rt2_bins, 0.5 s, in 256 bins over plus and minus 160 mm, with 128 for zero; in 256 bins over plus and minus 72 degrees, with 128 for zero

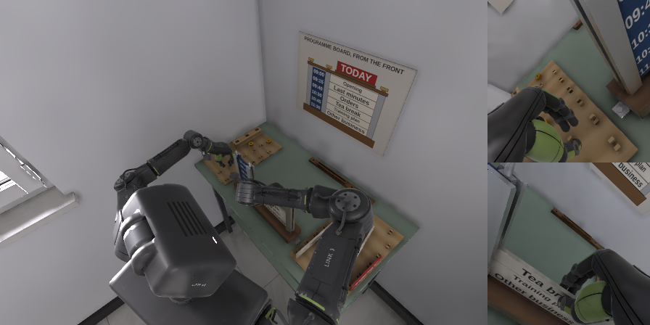R 439 67 120, 5 0 -100, 96 -29 5, 1, tips 15 39 124, 23 55 125, 7 55 125, -10 43 56, -22 42 51. L 542 380 67, 0 0 -100, -86 50 0, 16, tips 15 -31 124, 23 -62 126, 6 -62 126, -10 -40 66, -21 -39 59. Base. Camera -9 -232 939, 50 46 -73, 57 -81 -12

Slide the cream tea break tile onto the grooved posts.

0 128 128 128 128 128 128 213 127 111 132 129 139 130 128 140 131 128 126 131 128 128 131 128 128 128 128 128 128 210 128 128 128 128 128 128 128 128 128 128 128 128 128 128 128 128 128 128
